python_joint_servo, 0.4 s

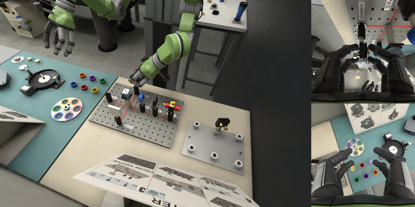R joints -7 -30 93 70 125 120 -115, 558 -197 241, 59 -16 -79, -26 -97 0, 50, tips 18 -33 147, 18 33 147, -18 33 147, -18 -33 147. L joints 9 -15 53 85 160 155 -47, 464 97 117, 9 -64 -76, 99 10 4, 22, tips 19 19 146, 18 -19 146, -18 -19 146, -18 20 146. Torso joints 719. Base. Camera 889 378 586, -56 -24 -79, -41 91 1
right.servo_j([-0.123, -0.518, 1.622, 1.229, 2.189, 2.102, -2.011])
right.gripper.move(0.050)
right.move_thumb(0.018, -0.033, 0.147)
right.move_index(0.018, 0.033, 0.147)
right.move_middle(-0.018, 0.033, 0.147)
right.move_ring(-0.018, -0.033, 0.147)
left.servo_j([0.164, -0.260, 0.928, 1.481, 2.786, 2.703, -0.828])
left.gripper.move(0.022)
left.move_thumb(0.019, 0.019, 0.146)
left.move_index(0.018, -0.019, 0.146)
left.move_middle(-0.018, -0.019, 0.146)
left.move_ring(-0.018, 0.020, 0.146)
torso.move(0.719)
base.move(0.000, 0.000, 0.000)

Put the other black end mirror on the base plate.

right.gripper.move(0.051)
right.move_thumb(0.018, -0.034, 0.146)
right.move_middle(-0.018, 0.034, 0.147)
left.servo_j([0.298, -0.339, 1.158, 1.391, 2.630, 2.883, -0.944])
left.gripper.move(0.059)
left.move_thumb(0.018, 0.037, 0.146)
left.move_index(0.018, -0.037, 0.146)
left.move_middle(-0.018, -0.038, 0.146)
left.move_ring(-0.018, 0.038, 0.146)
